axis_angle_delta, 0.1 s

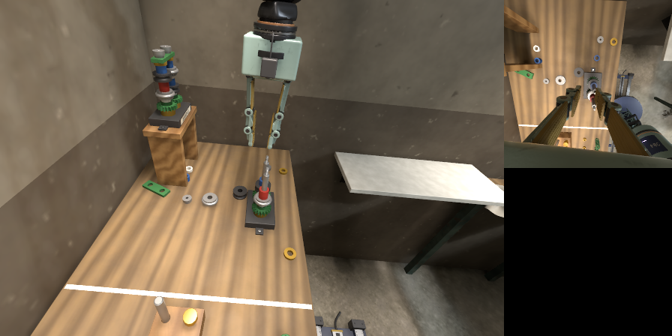R 758 180 252, -3 2 -100, -57 -82 0, 38. Base. Camera 301 462 566, 68 -39 -62, -44 -89 8

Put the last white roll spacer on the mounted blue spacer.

position: 3.2 1.7 -1.0; rotation: 0.30 0.37 -0.88 9.5
base: 0.0 0.0 0.0
